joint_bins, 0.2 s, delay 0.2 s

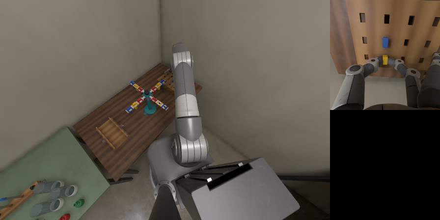R joints 17 68 -10 50 -13 75 -73, 741 -271 89, -3 -2 -100, 88 47 -4, 9, tips 0 -16 175, 30 123 159, 0 16 177, -30 123 159. Torso joints 755. Base. Camera 3 133 868, 47 -18 -86, -36 -93 0

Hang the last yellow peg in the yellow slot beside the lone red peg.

131 117 131 138 131 125 125 0 128 128 128 128 124 131 128 128 128 128 124 131 128 128 128 128
